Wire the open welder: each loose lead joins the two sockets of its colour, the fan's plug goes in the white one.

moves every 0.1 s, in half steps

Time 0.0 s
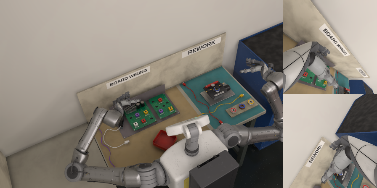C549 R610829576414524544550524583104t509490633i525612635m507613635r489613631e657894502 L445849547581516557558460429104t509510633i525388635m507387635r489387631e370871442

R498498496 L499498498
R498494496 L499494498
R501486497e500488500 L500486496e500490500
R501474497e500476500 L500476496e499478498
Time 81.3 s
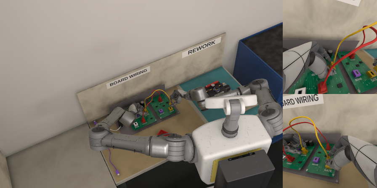C549 R501901572440577478463498593002t516538634i517563635m507549568r489547560e629852549 L457907566561573531545500411015t515472634i516427635m507454580r489456571e408824462

Rt504536482
R501498497t504536482
Rt504536482
Rt504536482
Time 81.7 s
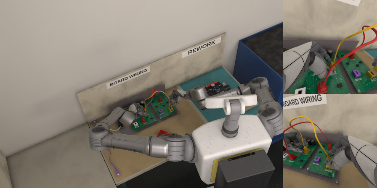C549 R501901572441577476460497592002t516538633i517563635m507549568r489547560e629851550 L457907566561573531545500411015t515472634i516427635m507454580r489456571e408824462

Rt504536482
Rt504536483
R503498496500498500500t504536483
R503500496t504536482
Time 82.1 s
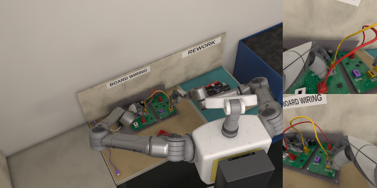C549 R501901571441577476459498591002t516538634i517563635m507549568r489547560e629850550 L457907566561573531545500411015t515472634i516427635m507454580r489456571e408824462

Rt504536482
R501498497t504536482
Rt504536482
Rt504536482
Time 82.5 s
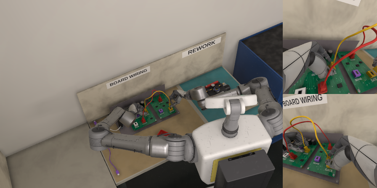C549 R501902571441577476459498591002t516538633i517563635m507549568r489547560e629851550 L457907566561573531545500411015t515472634i516427635m507454580r489456571e408824462

Rt504536482
R502500499t504536482
R504504498t504536482
R504506498501502497500t504536482
R504506498t504536482
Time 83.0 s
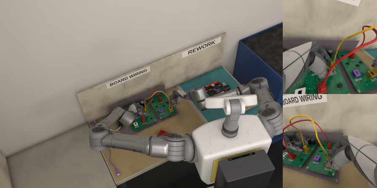C549 R501903571441578476460498592002t516538633i517563635m507549568r489547560e628851549 L457907566561573531545500411015t515472634i516427635m507454580r489456571e408824462

R502504499499500498500t504536482
R502502499t504536482
Rt504536482
Rt504536482
Rt504536482
Rt504536482
Rt504536482
Rt504536482
R504496500t504536482
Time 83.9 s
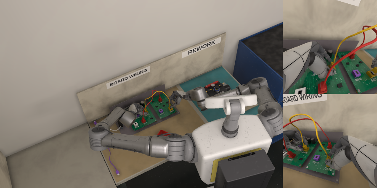C549 R501904571442578476460499592002t516538633i517563635m507549568r489547560e628851550 L457907566561573531545500411015t515472634i516427635m507454580r489456571e408824462

Rt504536482
R502498499t504536482
Rt504536482
Rt504536482
R503502496t504536482
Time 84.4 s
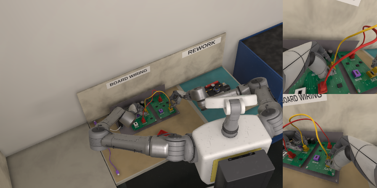C549 R501903571442578476460499591002t516538633i517563635m507549568r489547560e628851550 L457907566561573531545500411015t515472634i516427635m507454580r489456571e408824462

R503506496t504536482
R501508497t504536482
R501508497t504536482
R504512498t504536483
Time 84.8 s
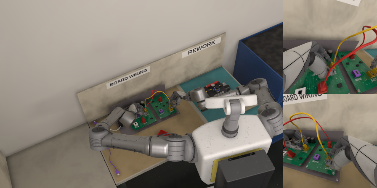C549 R501905571442578476460498591002t517538633i517563635m507549568r489547560e628852549 L457907566561573531545500411015t515472634i516427635m507454580r489456571e408824462

R504516498t504535483
R502516499t504535483
Rt504535483
Rt504535483
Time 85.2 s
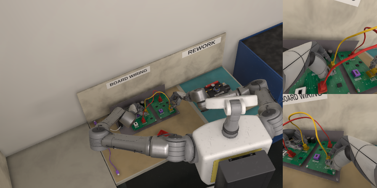C549 R501905571441577476459498591002t517538633i517563635m507549568r489547560e628853549 L457907566561573531545501411015t515472634i516427635m507454580r489456571e408824462

Rt504535483
Rt504536483
R504514500t504536483
R504518500t504536483
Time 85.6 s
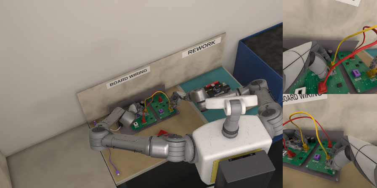C549 R501906571441577476460498591002t517538633i517563635m507549568r489547560e628853549 L457907566561573531545500411015t515472634i516427635m507454580r489456571e408824462

R504522500t504535483
R504524500t504535482
R502516499t505536482
R504516498t505536483
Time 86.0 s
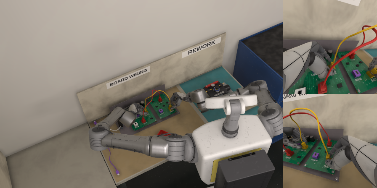C549 R501908571442577476460498591002t516537633i518562635m507549568r489547560e628855548 L457907566561573531545500411015t515472634i516427635m507454580r489456571e408824462

R504516498t505536483
Rt505536483
Rt505536483
R504512498t505536483
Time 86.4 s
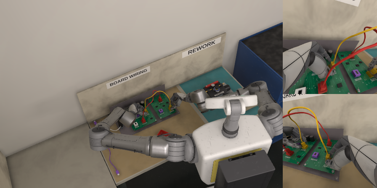C549 R501909571442577476460498591002t516537634i518562635m507549568r489547560e628856547 L457907566561573531545500411015t515472634i516427635m507454580r489456571e408824462

Rt505536483
Rt505536483
Rt505536482
Rt505536482
R504502498t505536482
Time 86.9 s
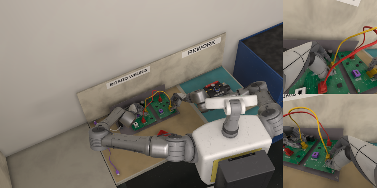C549 R501909571442577476460498591002t516537634i518562634m507549568r489547560e628856547 L457907566561573531545500411015t515472634i516427635m507454580r489456571e408824462

R504496498t503527489i504475489e495488507
Rt501508498i501492498
Rt500499500i499500500
Ri499500500
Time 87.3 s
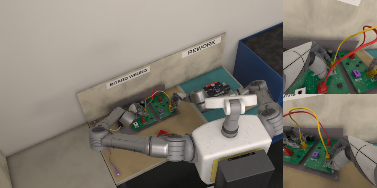C549 R501909571442578476460499592004t516536634i518564635m507549568r489547560e628855548 L457907566561573531545500411015t515472634i516427635m507454580r489456571e408824462

R501496497t500500499i500500499
Rt500500499i500500499
Rt500497499i500502499
R504498498t500496500i500503500
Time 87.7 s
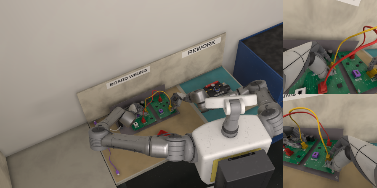C549 R501909571442578476460499592007t516534633i517566635m507549568r489547560e628854548 L457907566561573531545500411015t515472634i516427635m507454580r489456571e408824462

R504496498i500503500
R502492499500498500500m500499503r500499503
R502488499498498501500m500499504r500499506
R502486499496498502500t500500501i499501501m500499508r500499506
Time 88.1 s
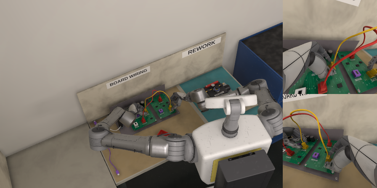C549 R501908571442578475459499591011t515531633i517569635m507548570r489546563e628853549 L457907566561573531545500411015t515472634i516427635m507454580r489456571e408824462

R502486499m500500505r500499506
R502490499500498500500m500500504r500498505
Rm500500502
Ri500500499m500500502r500499502
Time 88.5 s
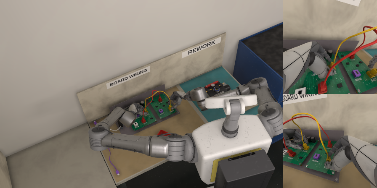C549 R501906571442577473458500591011t515531634i517570636m507547576r489544570e628851550 L457907566561573531545500411015t515472634i516427635m507454580r489456571e408824462

Rt500502500i500497500m500500504
Rt501505500i500495500
Ri500496500
Rt501505500i501494500
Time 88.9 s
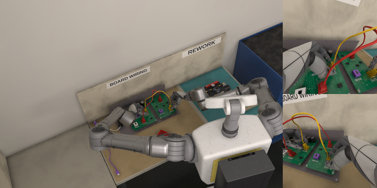C549 R501906571442577473458500591006t516535634i517566636m507547580r489543571e628851550 L457907566561573531545500411015t515472634i516427635m507454580r489456571e408824462

Rt500499500i501495500
Rt500501500i500499500
Rt501517495i502485494m500500498r500500499
Rt504532487i505472486m500500496r500500497
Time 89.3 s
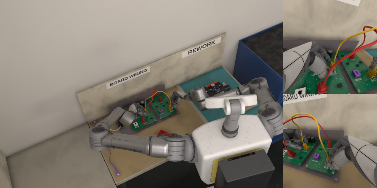C549 R501906571442577473458500591004t516535635i517563636m507547580r489543571e628851549 L457907566561573531545500411015t515472634i516427635m507454580r489456571e408824462

Rt505539481i507465481
Rt505538481m500500497r500500497
Rt505538481i507465480m500500497r500500497
Rt505537481m500500497r500500497
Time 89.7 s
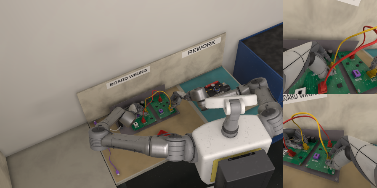C549 R501906571442577473458500591001t516538634i517563635m507548575r489544567e628851549 L457907566561573531545500411015t515472634i516427635m507454580r489456571e408824462

Rt505537481m500500497r500500497
Rt505537481m500500497r500501497
R502502499t505537482m500500497r500501497
R502506499t505537482m500500497r500501497
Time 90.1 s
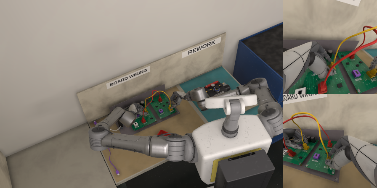C549 R501906571442577473458500591001t516538634i517563635m507548571r489545562e628852549 L457907566561573531545500411015t515472634i516427635m507454580r489456571e408824462

R502510499t505537482m500500497r500501498
R502514499t505537482m500501497
R502518499t505537482r499502499
R502520499t505537482
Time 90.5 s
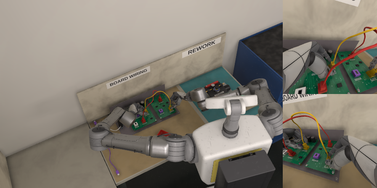C549 R501907571442577473458499591002t516538634i517563635m507549568r489546560e628852549 L457907566561573531545501411015t515472634i516427635m507454580r489456571e408824462

Rt505537482
Rt505537482
Rt505537482
Rt505537482
Rt505537482
R501510497t505537482
R503504496t505537482
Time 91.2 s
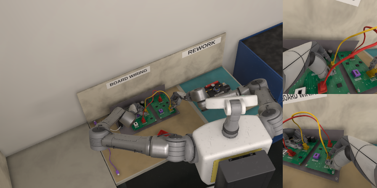C549 R501907571442577473458500591002t516538634i518563635m507549568r488547560e628853549 L457907566561573531545500411015t515472634i516427635m507454580r489456571e408824462

R503498496t505537482
R502494499t505537482
Rt505537482
R503494496t505537482 L503496496500500500500
